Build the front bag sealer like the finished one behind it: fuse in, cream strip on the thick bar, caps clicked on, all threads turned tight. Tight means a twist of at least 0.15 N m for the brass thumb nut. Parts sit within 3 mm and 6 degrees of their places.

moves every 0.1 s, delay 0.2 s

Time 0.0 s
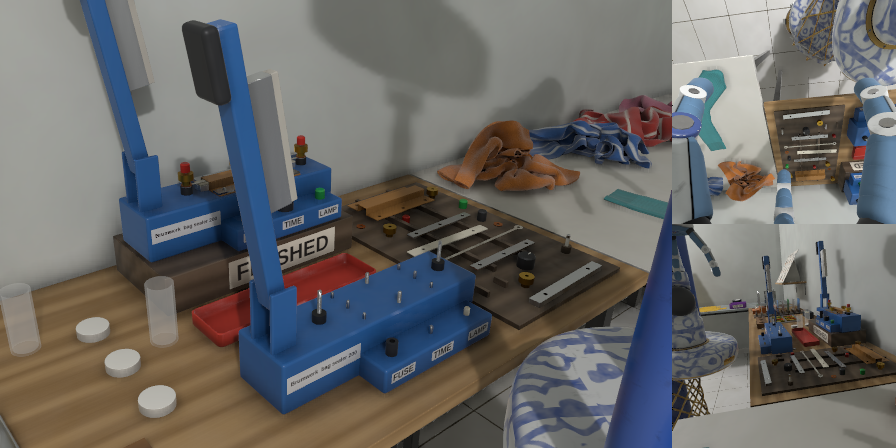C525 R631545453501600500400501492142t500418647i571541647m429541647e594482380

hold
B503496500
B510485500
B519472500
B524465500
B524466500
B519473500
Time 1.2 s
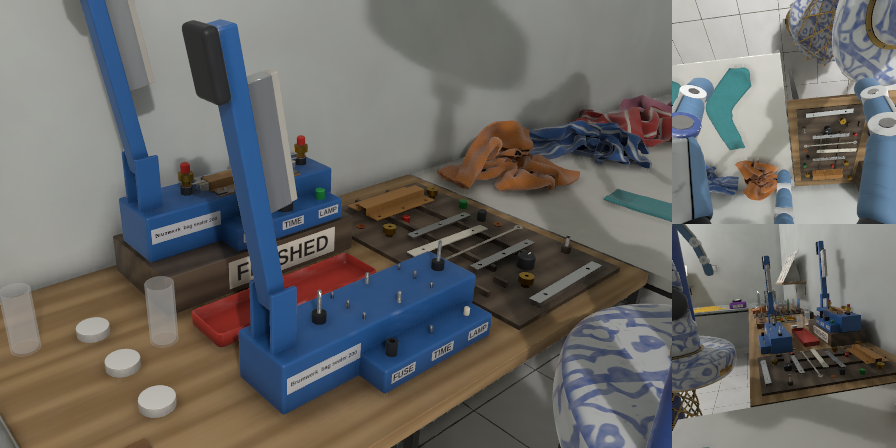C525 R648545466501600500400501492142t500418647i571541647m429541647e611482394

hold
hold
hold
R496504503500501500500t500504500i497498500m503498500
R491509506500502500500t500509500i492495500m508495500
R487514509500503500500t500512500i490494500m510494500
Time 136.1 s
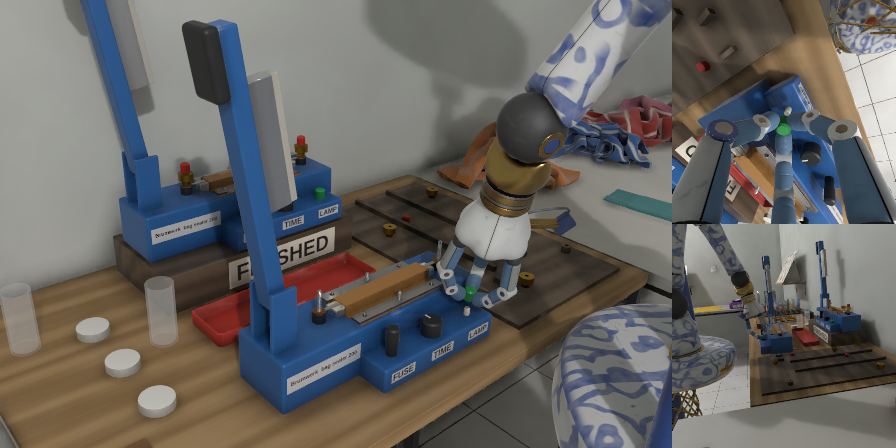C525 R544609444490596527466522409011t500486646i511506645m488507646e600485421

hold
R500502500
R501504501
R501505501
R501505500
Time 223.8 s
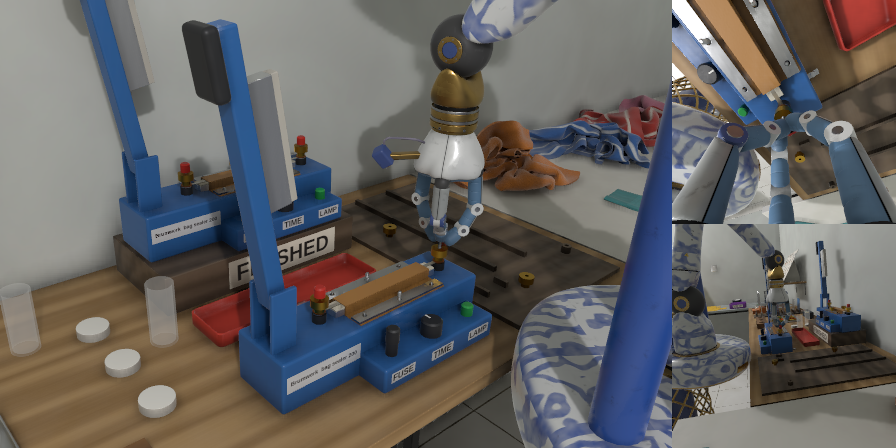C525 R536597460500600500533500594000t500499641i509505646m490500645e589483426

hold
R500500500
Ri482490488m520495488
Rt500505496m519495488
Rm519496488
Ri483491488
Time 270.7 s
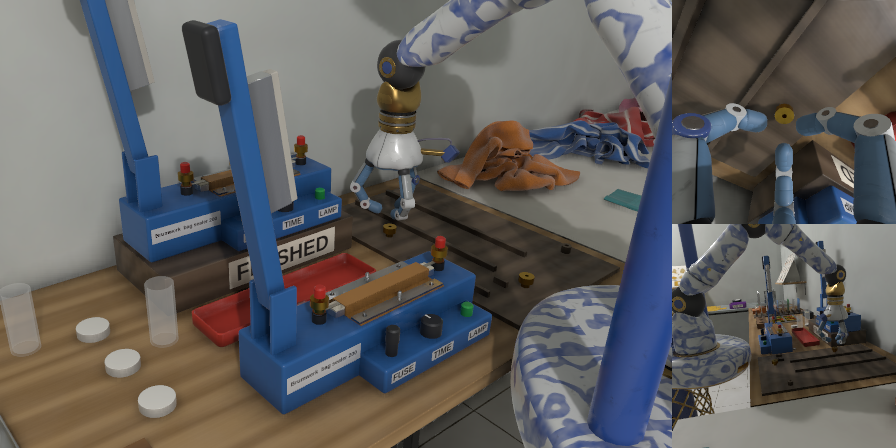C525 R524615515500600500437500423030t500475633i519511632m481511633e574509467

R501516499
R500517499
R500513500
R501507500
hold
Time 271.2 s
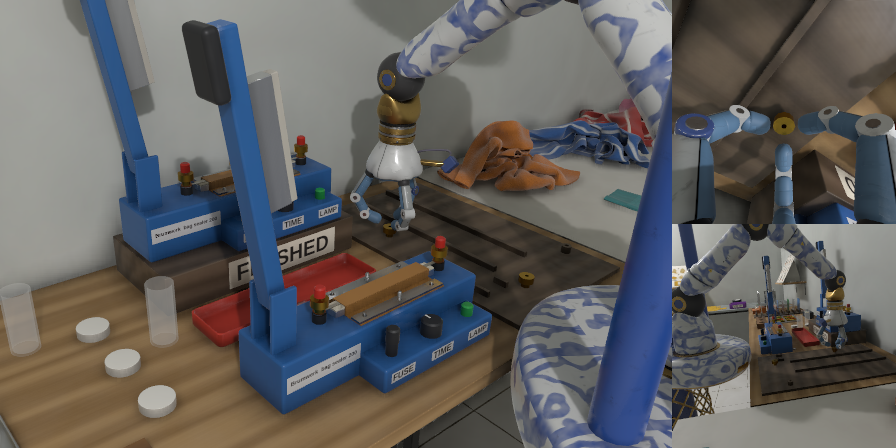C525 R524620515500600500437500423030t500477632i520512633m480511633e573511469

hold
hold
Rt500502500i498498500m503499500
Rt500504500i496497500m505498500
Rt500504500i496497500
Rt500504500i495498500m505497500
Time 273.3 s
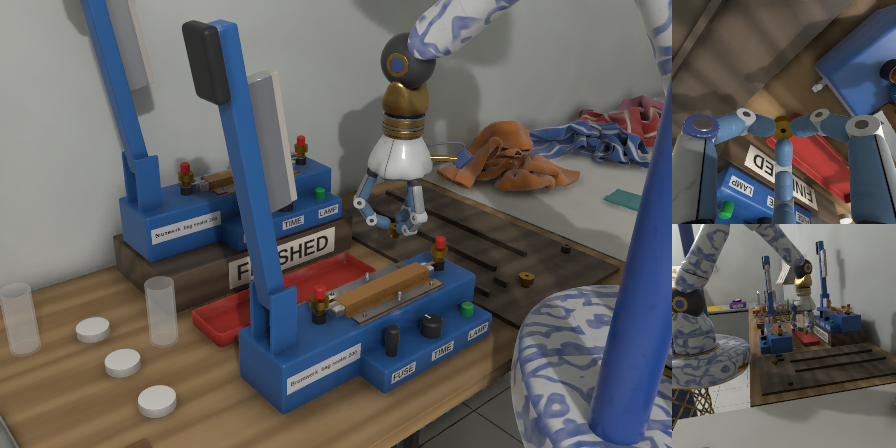C525 R523606480500600501449501414016t500482632i514508633m487507632e578494449

R496483441499491500500
R496483441499492499500
R497486445499493499500
R497493452498495500500
R498505469498497500500
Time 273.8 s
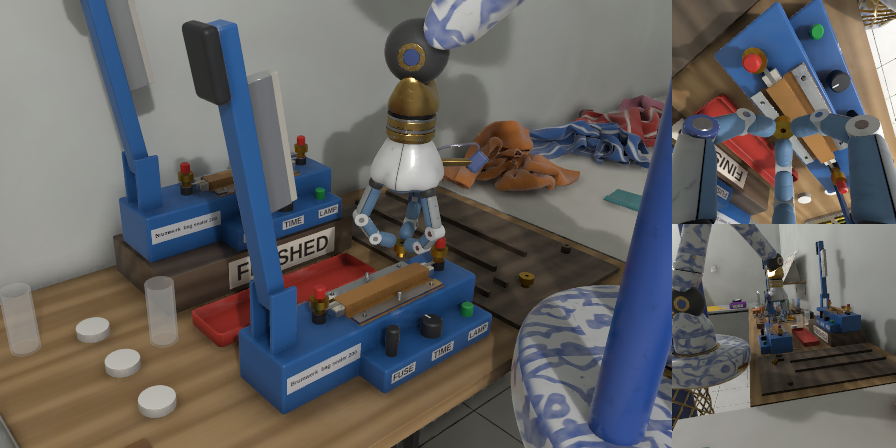C525 R522597448500600501464501407016t500482632i514508633m487507632e584486431

R499515487
R499512497
hold
hold
hold
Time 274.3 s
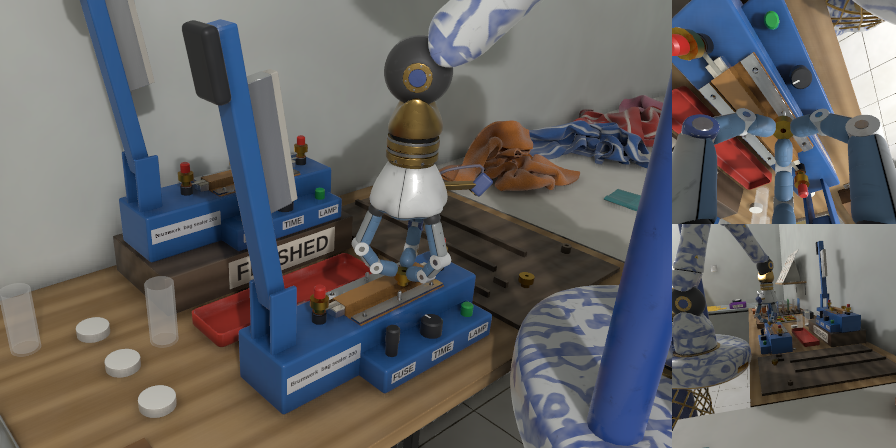C525 R521600437500600500467500405016t500482632i514508633m487507632e583485427

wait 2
R499501500t500505497m506497496
R498503500500500499500
R498505499501500498500
R498505499501500497500
R499505499
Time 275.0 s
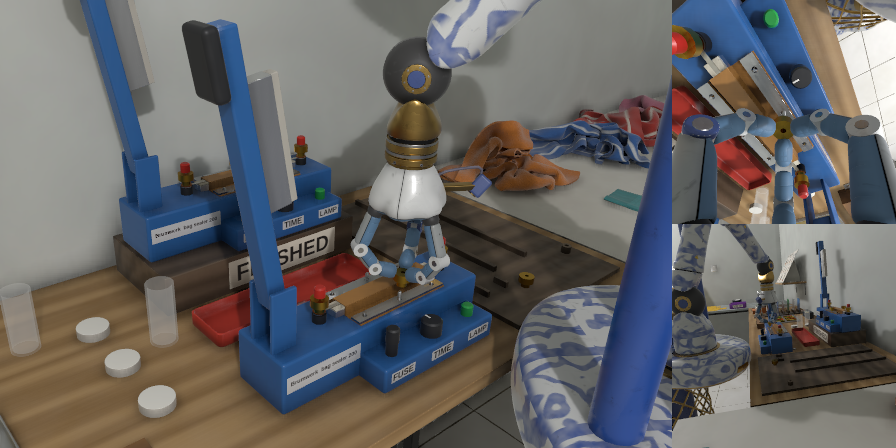C525 R521600437501600500467500405016t500482632i514508633m487507632e582486428

R500505500
R501505500
R500505500
R500505500e496501499
R500503500
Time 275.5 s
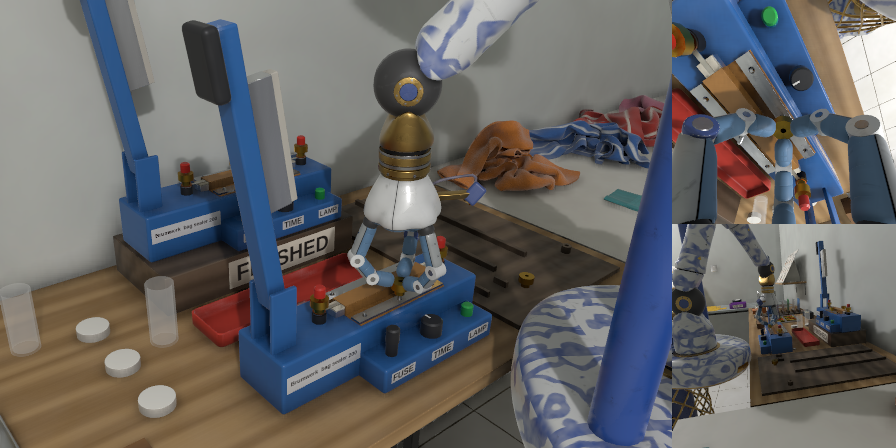C525 R520604437503600501467502405016t500482632i514508632m487507632e579487430

R500500500
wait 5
Rt500504498i494496496m505498498
Rt500501499i498498498m502499499
R500499500t500499500i501500500m499500500
Ri501501500m499501500
Rt500498500i502501500m498501500
Rt500495500i505503500m494504500
Rt500493500i507505500m492505500
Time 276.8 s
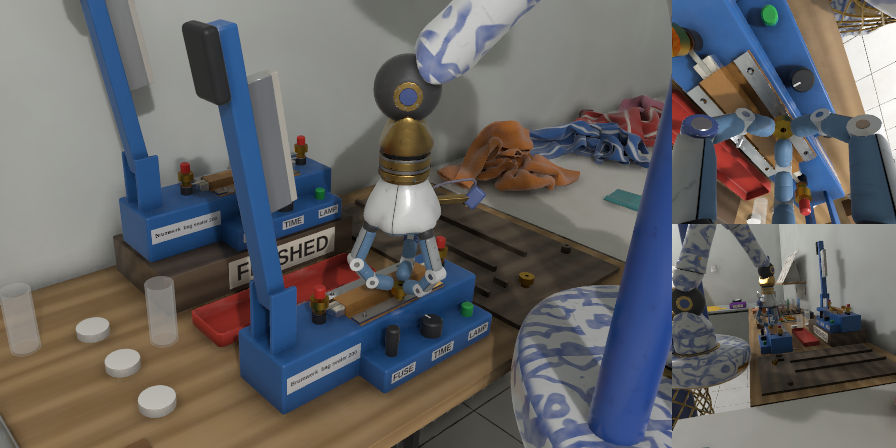C525 R520604437503600501467502405018t500481632i515508632m486507632e578487430

R500500500
hold
hold
hold
R501501501500500502500
R501503500500500503500
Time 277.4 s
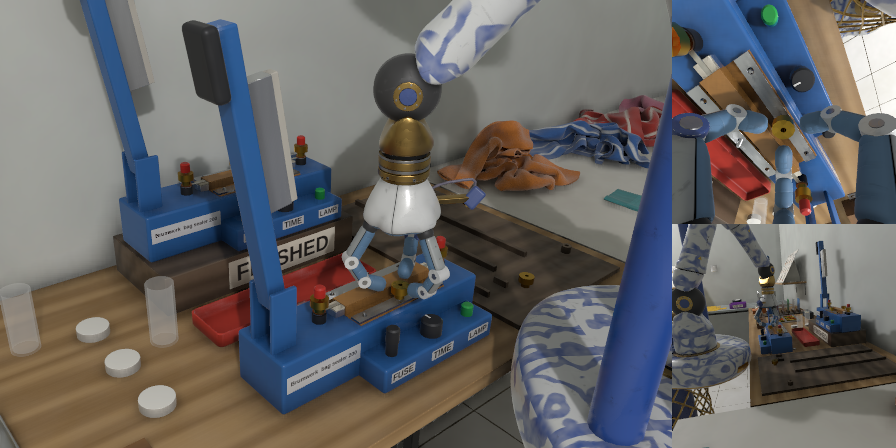C525 R520605437503600501467502405035t500474632i522513632m478512632e578487430

R494503495
R487502491499500501500
R498501488
R516500488t500501500
R522501495t500504499
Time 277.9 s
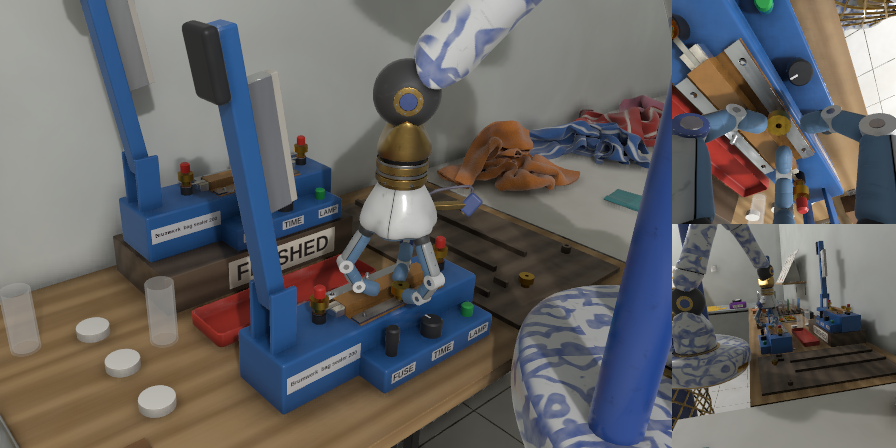C525 R518606435500600500467500405036t500473632i522513632m478512632e577488430

R517500506t500506498
R509500519t500503499
R502500525t500501500
R493500522t500500501m500496500
R485501514m503493499
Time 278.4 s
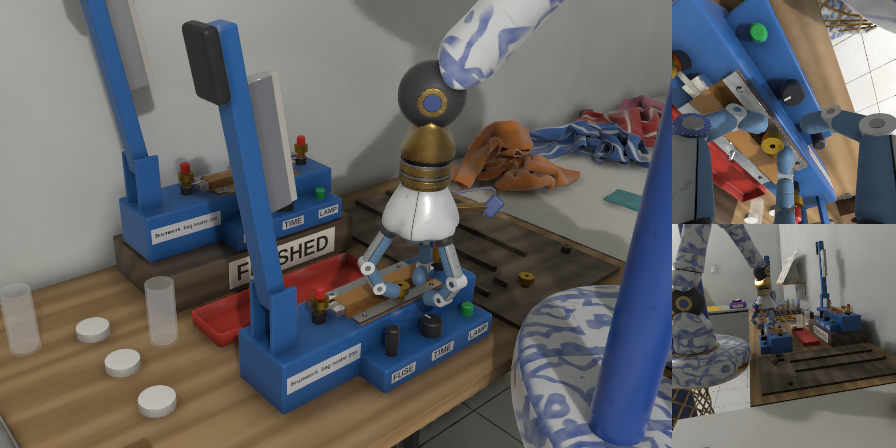C525 R525606436500600499468499405036t500475632i522513632m478518633e582486428

R479500499t500499500m502494499
R477500488m500498500
R485500483i497502500
R496500481i491503499
R512500482i494501499
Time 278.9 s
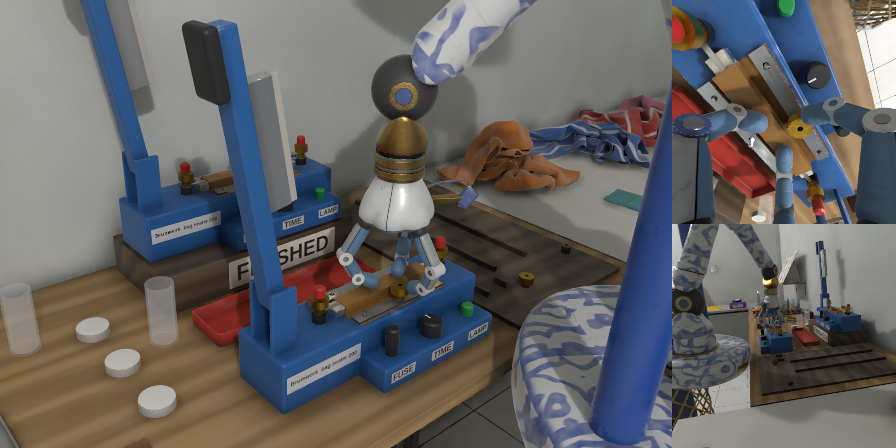C525 R517606439501600499468500405040t500474633i531510634m478513633e576488433

R522500486i498501499
R524501495t500504499
R518500506500501500500t500507498
R509500519t500503499
R501500525
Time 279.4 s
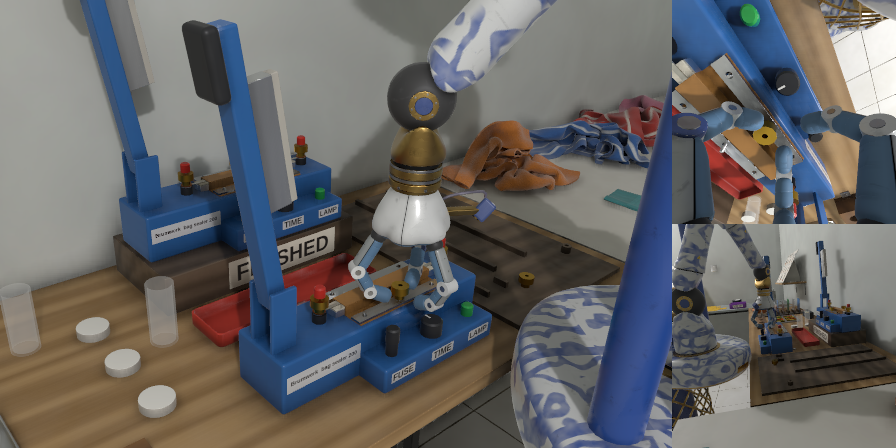C525 R523606433500600500468500405037t500472633i522514632m478513633e580486428

R493500521t500499500m500496499
R486500513m503493498
R480500499m502495498
R477500488m500498499
R485500483i496501500m500499500
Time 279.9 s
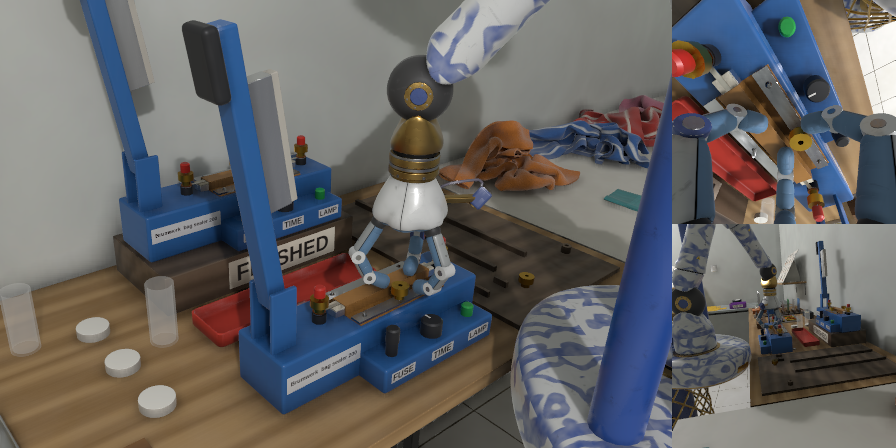C525 R521606442500600500467500406036t500474632i522514632m477515633e579487432

R496501481i491502499
R512500483
R522499486i498501500
R523500494t500504499i501500500
R518500506t500506498i501500500
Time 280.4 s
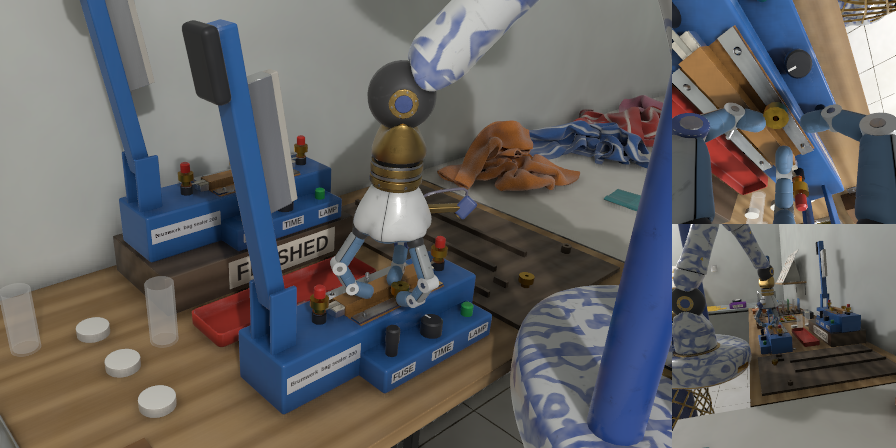C525 R517606434500600500467500406038t500470634i522513632m478513632e577487430

R509500520
R502500526t500501500
R493500521m500496499
R485501512t500499500m503492498
R479500499m502494498
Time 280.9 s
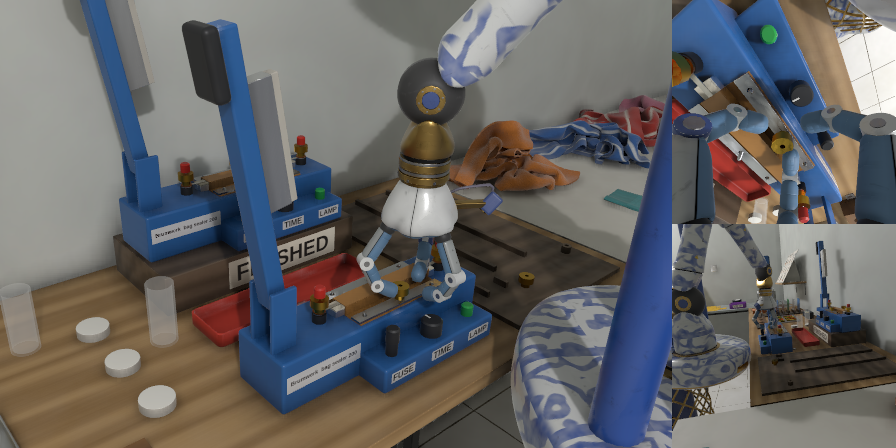C525 R524606439500600500467500405040t500475632i523513632m476522634e582486429

R478500488m500497500
R485500483i496501500
R496500481i491503499m500500501
R512500482i494501499
R522499486i498501499
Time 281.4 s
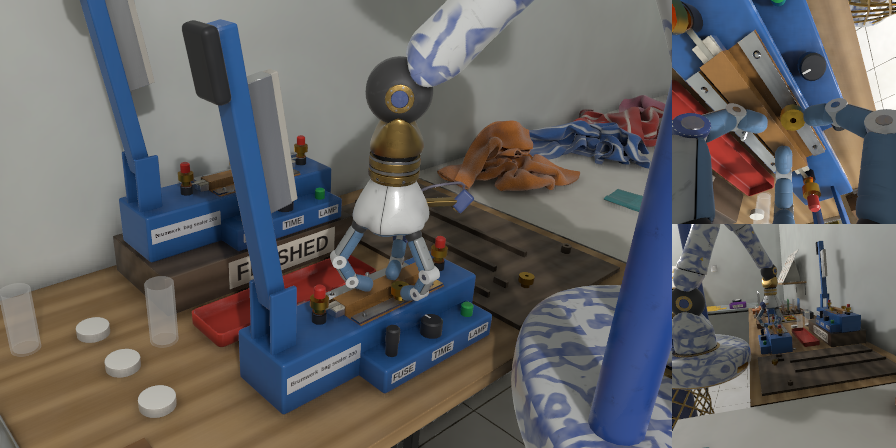C525 R516606437500600500467500406038t500474632i527512633m478512632e575489432

R524501495t500504499
R517500506t500507498i501500500
R508500519t500503499
R502500525t500501500
R493500522t500499500m500496499
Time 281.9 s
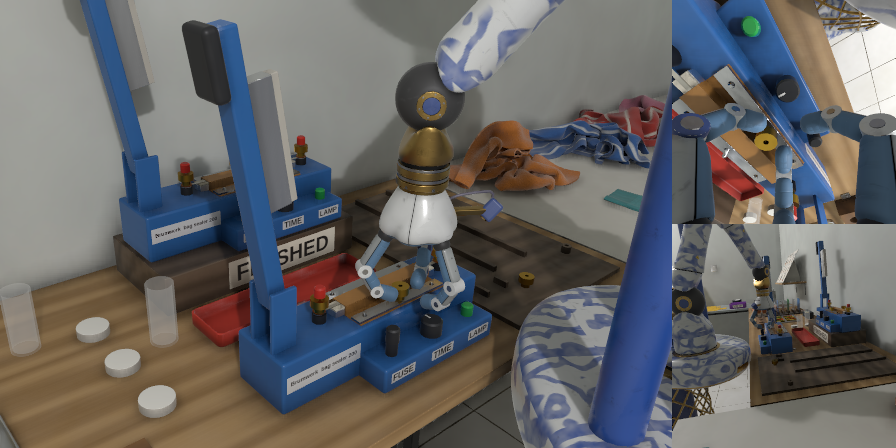C525 R524606434500600500467500406035t500474633i522513632m478512633e581486427

R485501513
R479500499m502495498
R478500488m500498499
R486500483i496501500m500499500
R496500481i491503499
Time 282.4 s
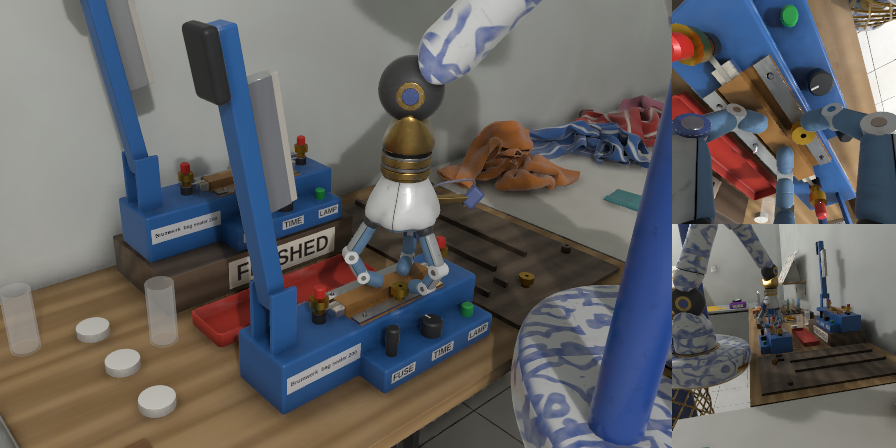C525 R519606441501600500467500406038t500474632i527510633m478514632e578488433

R511500482i494501499
R522500486i498501499
R524501494t500504499
R518500506t500507498
R509500520t500503499
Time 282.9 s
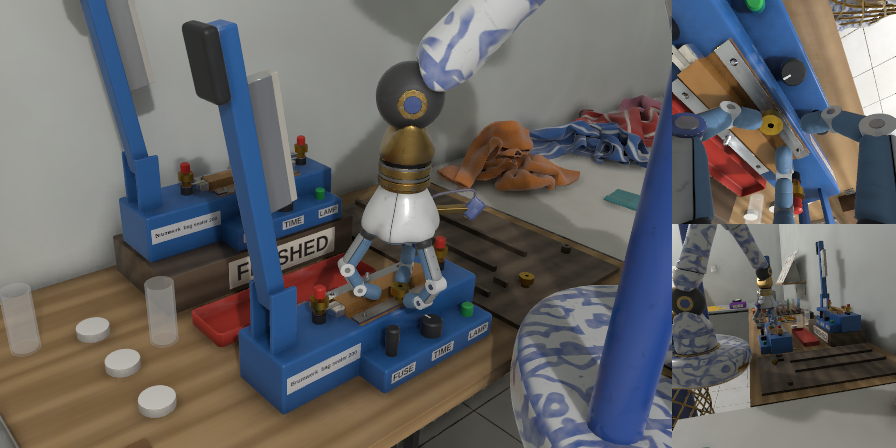C525 R520606433500600500467500406039t500469634i522514633m478513632e579487429

R502500525
R500500519t500499501m500496500
R502501510m501490499
Rm504492498
Rm505493498
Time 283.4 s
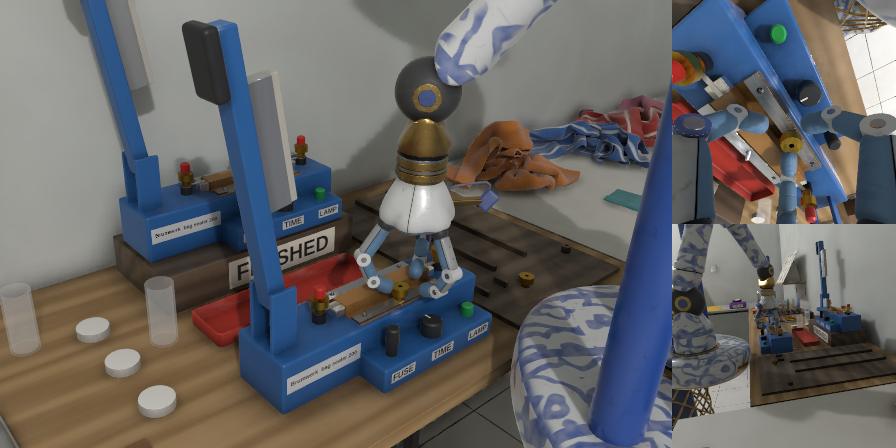C525 R524606440500600500467500406039t500475632i522513632m474519634e581486430

Rm505495497
R500499500m505497497
R492499502m504499498
R484500503m502501499
R479500497m499503501
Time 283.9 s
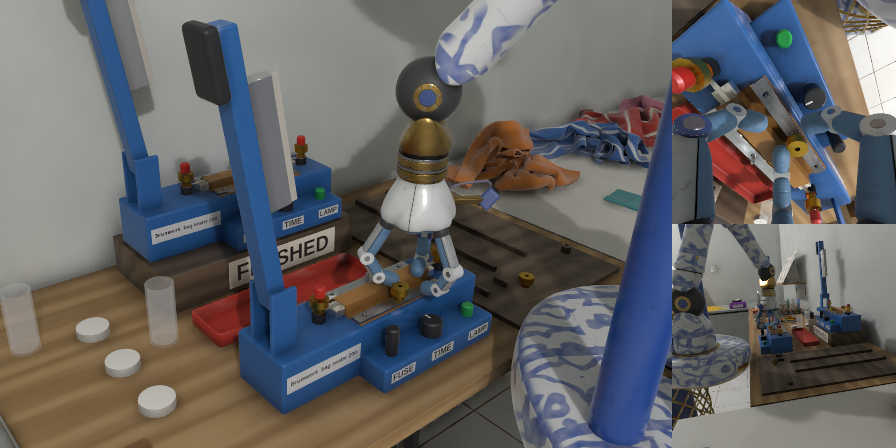C525 R525606441500600500467500406034t500474633i522513632m478509632e581486430

R478500488m498503502
R485500482i496501500
R496501481i491503500m499502501
R512500483i495501499m499501500
R522499487i499501500
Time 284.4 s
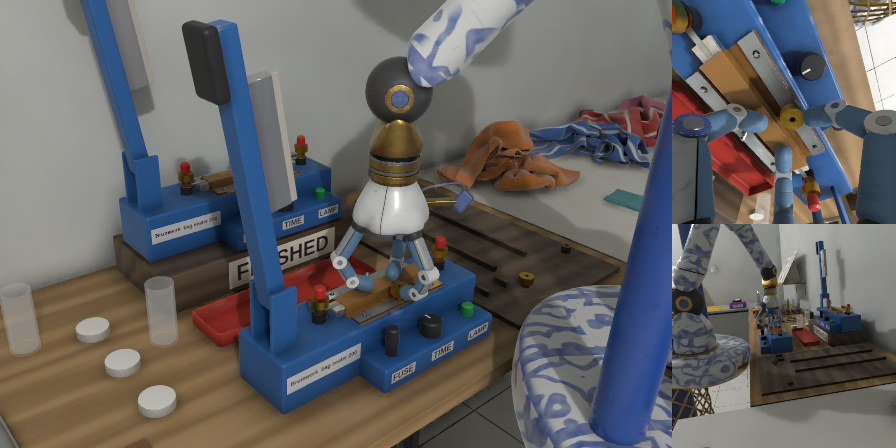C525 R516606437500600500467500406037t500474633i526513633m478512632e576489432

R524500495t500504498
R518500506t500507497
R508500519t500503498
R501500525t500501500
R493500522t500499501m500496500
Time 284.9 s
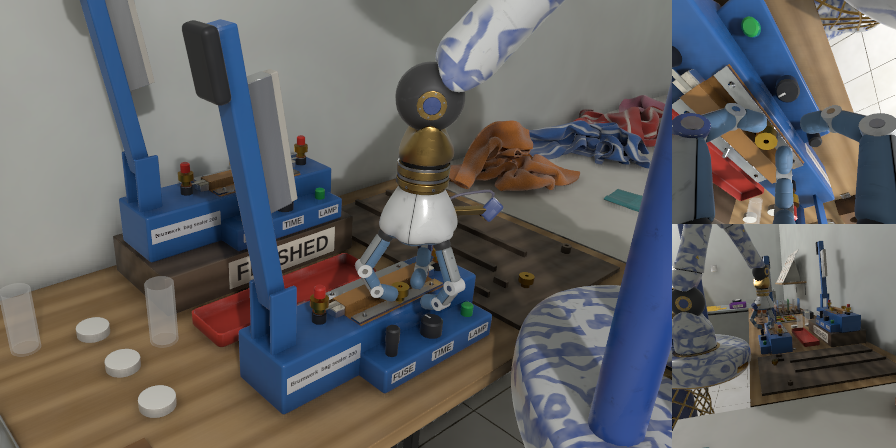C525 R524606434500600500467500406036t500474633i522513633m478513633e581486428

R486501513m503493499
R479500499t500499500m502495499
R477500488m500498500
R485500482i497502500
R496501481i491503498
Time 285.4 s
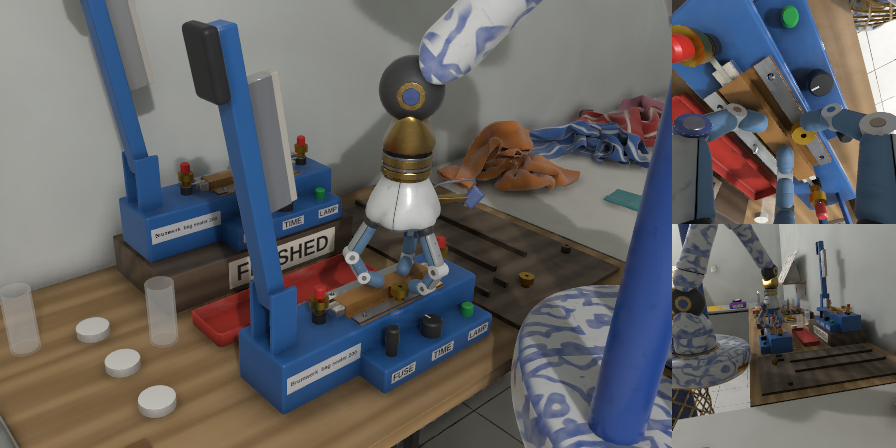C525 R519606441501600500467500406037t500474633i527510633m478514633e578488433

R512500483i494501498
R522499486i498501499
R524500494t500504499
R517500506t500507498
R508500519t500503499
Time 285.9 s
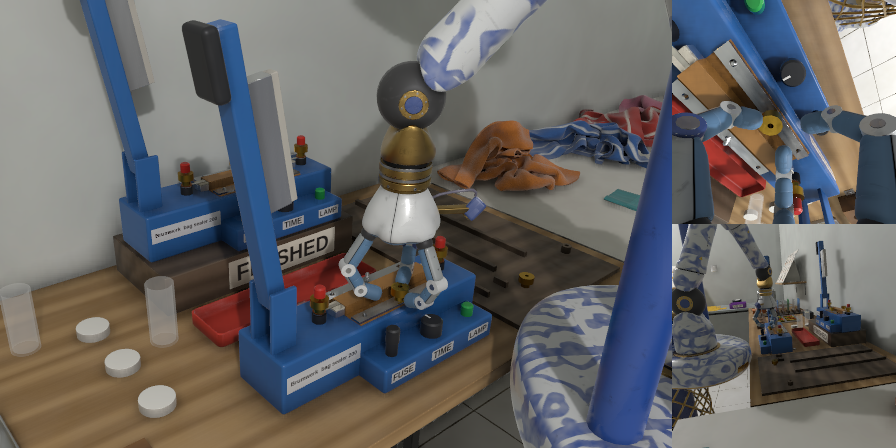C525 R520606433500600500467500406039t500469634i522513632m478513633e579487429

R501500526
R493500522t500499500m500496499
R486501513m502492498
R480500498m502496498
R478500488m500499499
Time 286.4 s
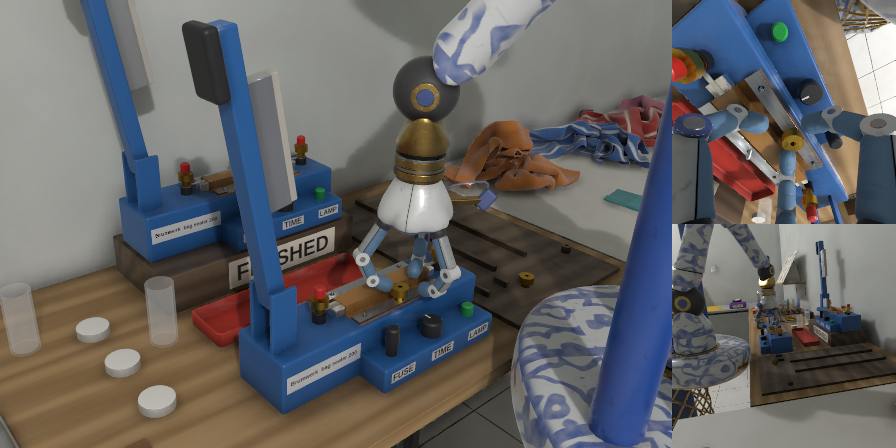C525 R523606441500600500467500406037t500475632i522514632m476516634e581487431

R485500483i497502500m500500501
R496501481i492502499
R512500482
R522499486i498500500
R523500495
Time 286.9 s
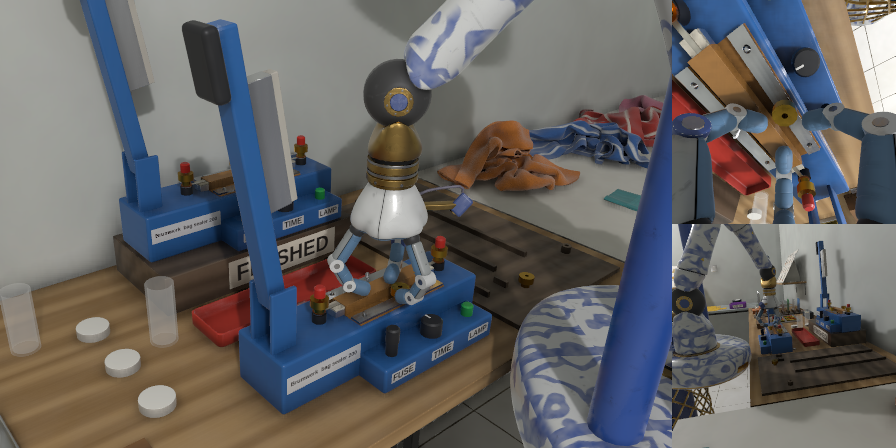C525 R516606435500600500467500406037t500474632i524513633m477513633e576488432

R517500506t500507498m500500499
R509500519t500503499
R502500526t500501500
R493500522t500499500m500496499e493504508
R486501512m503493499
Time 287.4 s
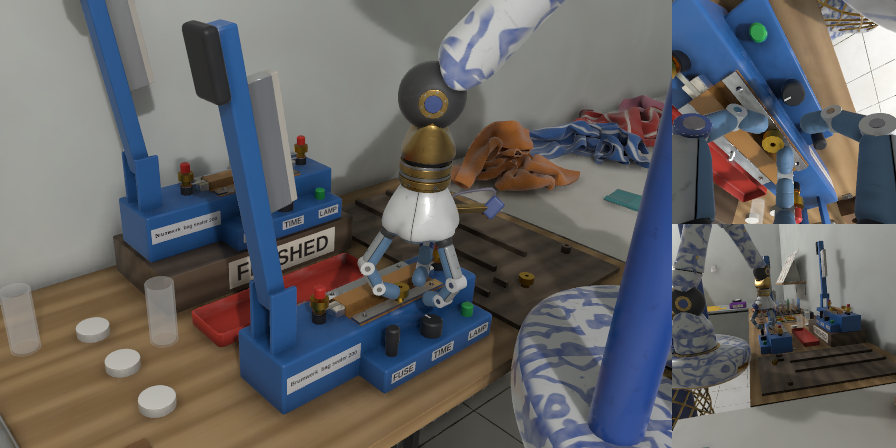C525 R525606436500600500467500406036t500475632i522513633m478518633e582486429

R479500498m502495499
R477500489m500498500
R485500483i497502499
R496501481i491504498
R512500483
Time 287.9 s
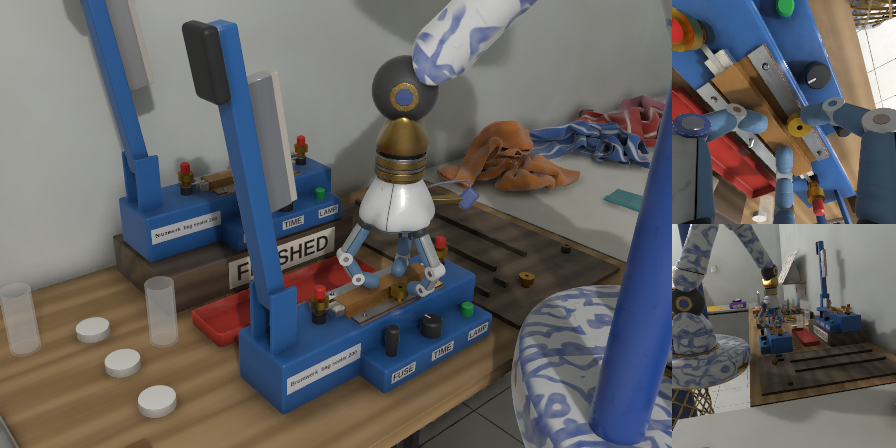C525 R517606439501600500467500406039t500474632i530510634m478513632e576488432

R522499486i498501500
R524500494t500504499
R518500506t500506498
R509500519i501499500
R502500526
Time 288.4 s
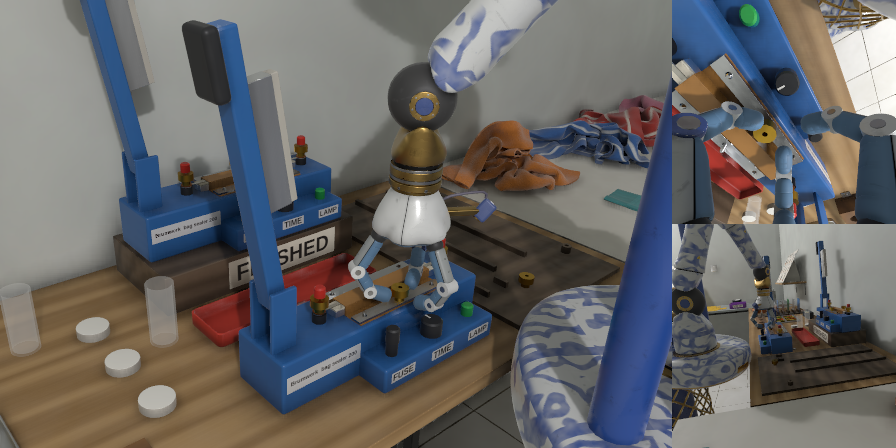C525 R523606432500600500467500406037t500472633i522514632m478513632e580486427

R493501522t500499500m500497500
R484501515m497487500
R479501501m499489499
R478500488m500496499
R485500482i497502500
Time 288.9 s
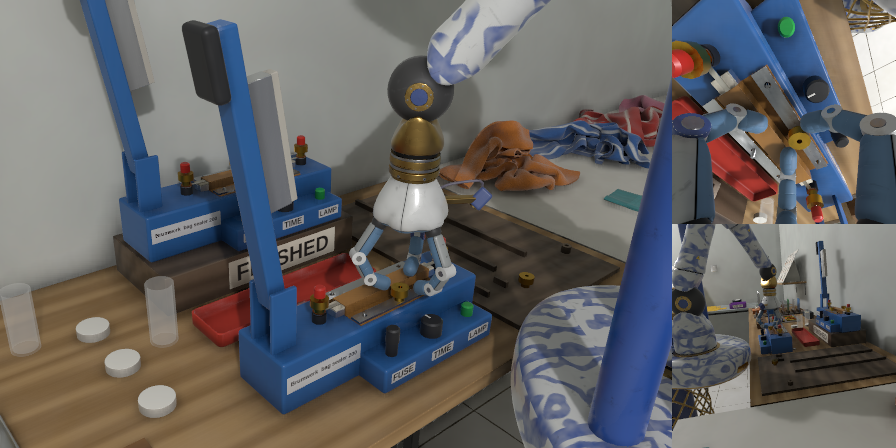C525 R521606442500600500467500406037t500474632i523513632m478516633e579487431

R495500479i492509500m500501500
R508500479i489511500
R520499486i495504500
R520500498t500504499i499501500
R507499511
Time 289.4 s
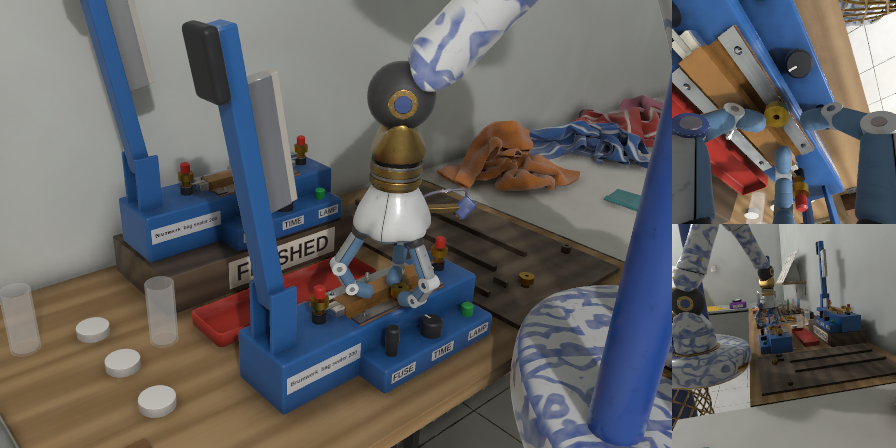C525 R516606434499600501468500405038t500471633i523512632m478512632e577488430

R497500515t500505499
Rt500501500
hold
Rt500499500
Rt500502500i498499500m502499500
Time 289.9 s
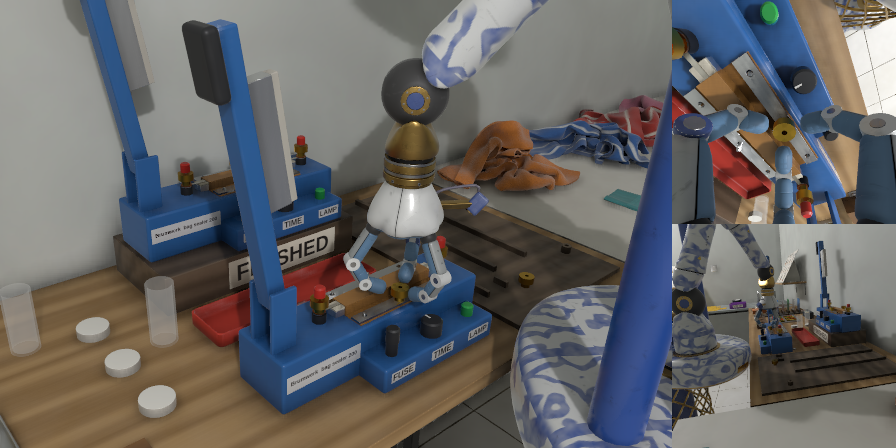C525 R521606437500600500467500406035t500475632i522513632m478512632e579487430

Rt500505500i496497500m504498500
hold
Rt500504500i496497500m504498500
Rt500503500i496498500m504498500
Rt500503500i496498500m504498500
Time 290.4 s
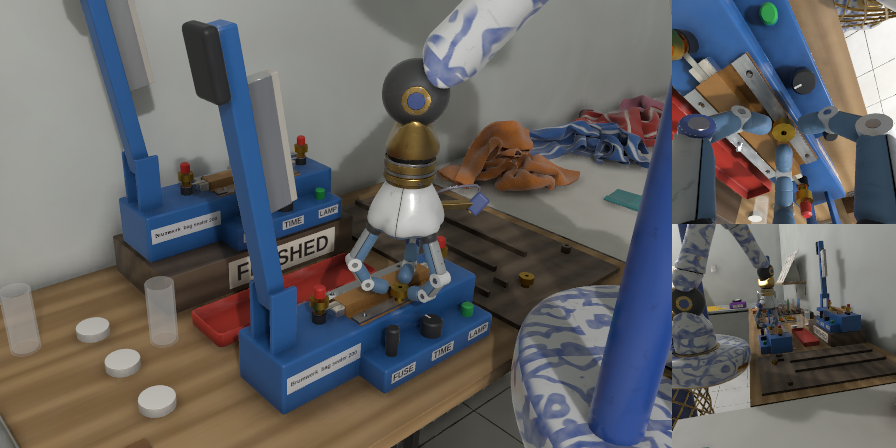C525 R521606437500600500467500406028t500479632i519511632m481511632e579487430

Rt500503500i496498500m504498500
Rt500504500i496498500m504498500
Rt500504500i500501500m504498500
Rt500500499i498499499m502499499
R500500500t500502497i495497496m505497496
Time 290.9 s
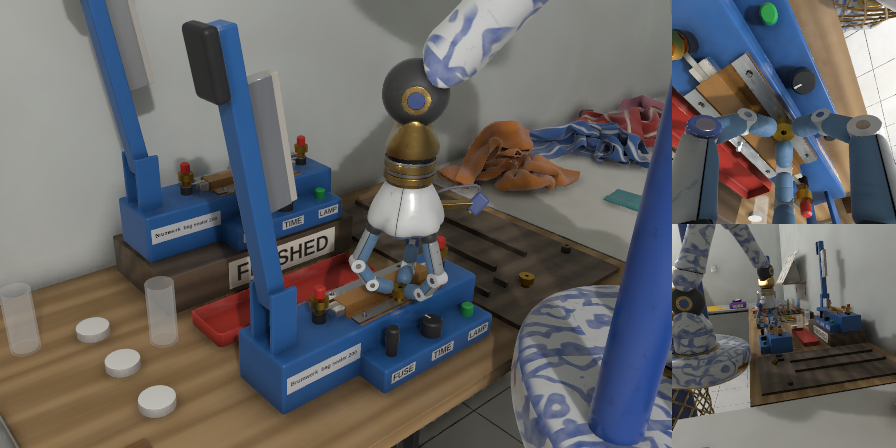C525 R521606437500600500467500406017t500484633i515509633m486508633e579487430

R500500499500507500500
R501500499500515500500t500503499i494496497m505497497
R501500500500519500500i495497498
R501500500500519500500i494498498m505496497
R501500500500519499500t500504498i493498497m505494496
R501500500500519499500t500505498i492499496m506492495
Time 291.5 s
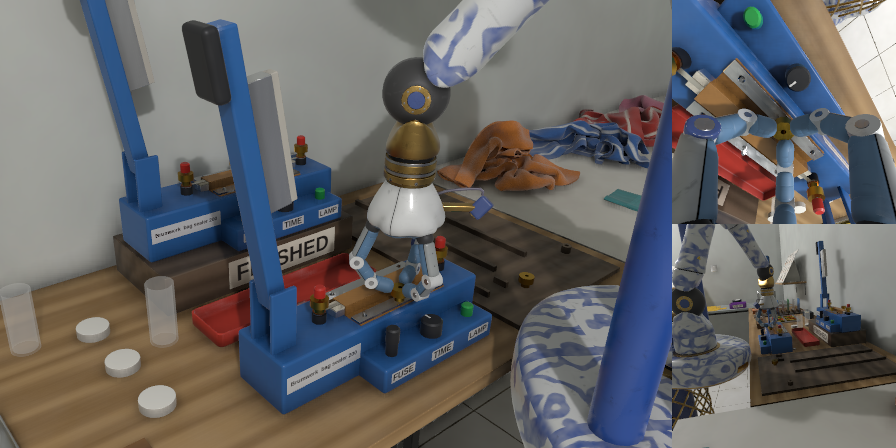C525 R521606437500600500450500413017t500483632i515507632m487510633e579487429

R500501500500519500500t500505497i492499496m506491494
R500501500500520500500t500506497i491499495m507490494
R500501500500520500500i490499494m507489493
R500501500500519500500t500507496i488500494
R501501500500514500500i487500493m508488492
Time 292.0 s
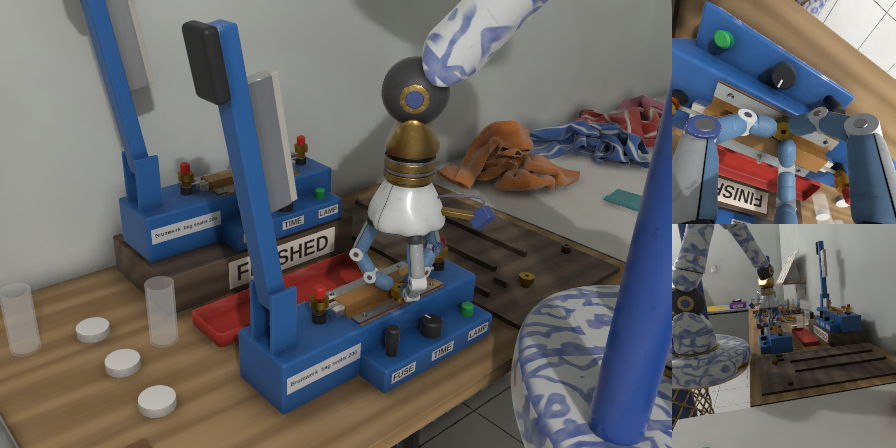C525 R521605437500600500422500437017t500483632i515505633m487511632e578487428

R500501500500509500500
R500501500500507500500t500508495i485501492m509486491
R500501500500507500500t500509495i484502492m509485491
R501501500500507500500t500509494i483502491m509484490
R501501501500507500500t500510494i482502490m510483489
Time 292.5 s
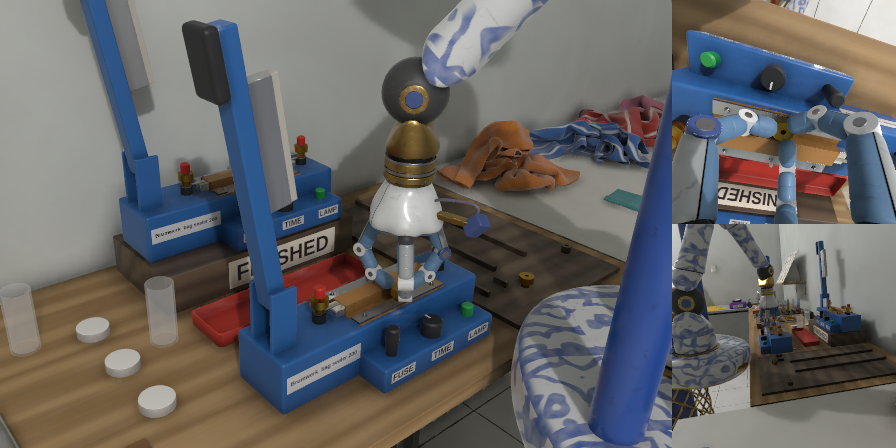C525 R521605437500600500410500457017t500484632i516503632m487511632e578486427

R500501501500507500500
R500501501500507500500
R500501500500507500500i481503491m509482489
R500500500500498500500
R500500500500495500500i481504491
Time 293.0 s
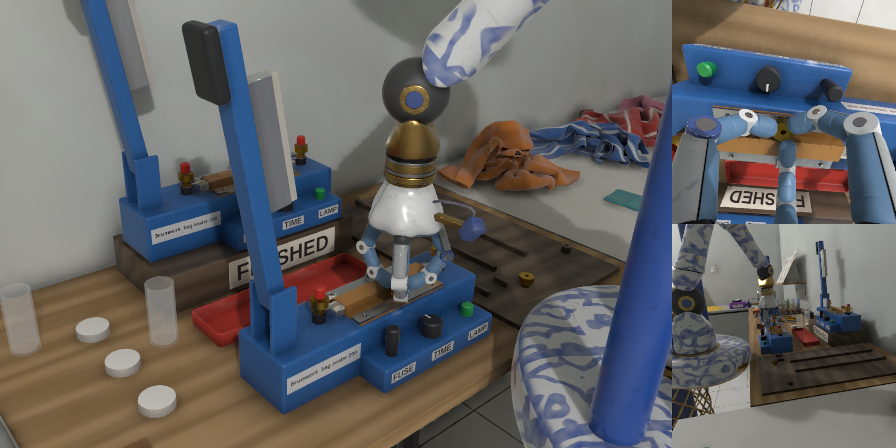C525 R521605437500600500405500469017t500484632i516503632m487512632e578486426

hold
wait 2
R500500501t500506497i490502495m507490494
Rt500501500i499500500m501499500
Rt500499500i501500500m499500500
Rt500498500i501501500m498501500
